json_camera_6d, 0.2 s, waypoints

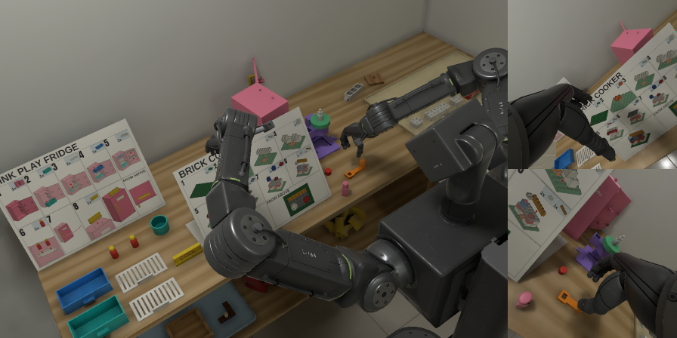R 300 -59 1523, 12 70 70, -56 -54 63, 39, tips 13 13 105, 20 65 105, 6 65 105, -8 34 55, -18 33 50. L -56 -24 1225, 10 70 70, 54 55 -64, 81, tips 13 10 103, 18 -89 104, 3 -90 105, -11 -90 102, -24 -88 86. Base. Camera 1178, -10 -70 -70
{"right": {"position": [0.300, -0.059, 1.523], "rotation": [-0.823, 0.463, -0.329, -0.557, -0.538, 0.633], "gripper": 0.039, "thumb": [0.013, 0.013, 0.105], "index": [0.020, 0.065, 0.105], "middle": [0.006, 0.065, 0.105], "ring": [-0.008, 0.034, 0.055], "little": [-0.018, 0.033, 0.050]}, "left": {"position": [-0.056, -0.024, 1.225], "rotation": [0.838, -0.443, 0.319, 0.536, 0.555, -0.637], "gripper": 0.081, "thumb": [0.013, 0.010, 0.103], "index": [0.018, -0.089, 0.104], "middle": [0.003, -0.090, 0.105], "ring": [-0.011, -0.090, 0.102], "little": [-0.024, -0.088, 0.086]}, "base": [0.000, 0.000, 0.000]}

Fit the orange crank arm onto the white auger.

{"right": {"position": [0.302, -0.028, 1.560], "rotation": [-0.826, 0.459, -0.325, -0.552, -0.547, 0.629], "gripper": 0.039, "thumb": [0.013, 0.013, 0.105], "index": [0.020, 0.065, 0.106], "middle": [0.005, 0.065, 0.105], "ring": [-0.008, 0.034, 0.056], "little": [-0.018, 0.033, 0.050]}, "left": {"position": [-0.056, -0.023, 1.225], "rotation": [0.838, -0.442, 0.319, 0.536, 0.555, -0.636], "gripper": 0.081, "thumb": [0.013, 0.010, 0.103], "index": [0.018, -0.089, 0.104], "middle": [0.003, -0.090, 0.105], "ring": [-0.011, -0.090, 0.102], "little": [-0.024, -0.088, 0.086]}, "base": [0.000, 0.000, 0.000]}
